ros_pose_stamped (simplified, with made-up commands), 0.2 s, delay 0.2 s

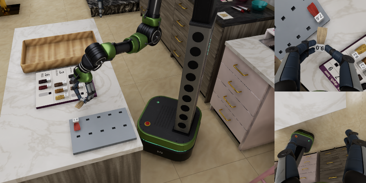R 663 -178 98, 2 1 -100, 47 -88 0, 126, tips 0 -75 146, 12 74 147, -12 74 147. L 286 679 80, -4 31 -95, 100 -5 -6, 21, tips 0 19 145, 12 -19 147, -12 -20 146. Base. Camera -258 1334 845, 29 -69 -67, -92 -38 0
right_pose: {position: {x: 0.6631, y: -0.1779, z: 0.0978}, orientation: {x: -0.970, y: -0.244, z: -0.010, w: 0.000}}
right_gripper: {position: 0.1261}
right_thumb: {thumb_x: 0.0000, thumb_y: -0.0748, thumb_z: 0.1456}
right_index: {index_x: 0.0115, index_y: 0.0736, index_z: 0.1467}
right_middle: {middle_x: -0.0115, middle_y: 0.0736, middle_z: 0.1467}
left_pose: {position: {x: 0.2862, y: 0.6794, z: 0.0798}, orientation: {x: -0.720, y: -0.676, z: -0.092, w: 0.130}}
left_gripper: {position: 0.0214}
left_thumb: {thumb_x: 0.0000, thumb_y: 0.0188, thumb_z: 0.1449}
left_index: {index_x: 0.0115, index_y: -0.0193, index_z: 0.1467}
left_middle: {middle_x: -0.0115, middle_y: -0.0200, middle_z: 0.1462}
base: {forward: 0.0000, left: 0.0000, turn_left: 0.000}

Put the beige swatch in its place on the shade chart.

right_pose: {position: {x: 0.6630, y: -0.1780, z: 0.0977}, orientation: {x: -0.970, y: -0.244, z: -0.011, w: 0.000}}
left_pose: {position: {x: 0.3086, y: 0.6525, z: 0.0800}, orientation: {x: -0.821, y: -0.550, z: -0.107, w: 0.115}}
left_gripper: {position: 0.0064}
left_thumb: {thumb_x: 0.0000, thumb_y: 0.0113, thumb_z: 0.1428}
left_index: {index_x: 0.0115, index_y: -0.0113, index_z: 0.1445}
left_middle: {middle_x: -0.0115, middle_y: -0.0140, middle_z: 0.1452}
base: {forward: -0.0001, left: -0.0001, turn_left: 0.000}
